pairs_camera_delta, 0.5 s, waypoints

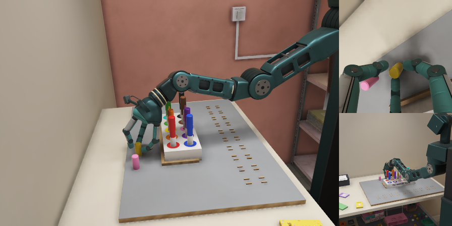R -101 102 870, -32 90 31, 82 10 56, 31, tips 0 -24 152, 21 12 152, -21 12 152. Camera 498, -6 -91 -41

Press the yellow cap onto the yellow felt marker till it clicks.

position x=+0 y=-1 z=-1 grip=-14 thumb thumb_x=+0 thumb_y=+7 thumb_z=+0 index index_x=-5 index_y=-3 index_z=+0 middle middle_x=+7 middle_y=-3 middle_z=+0
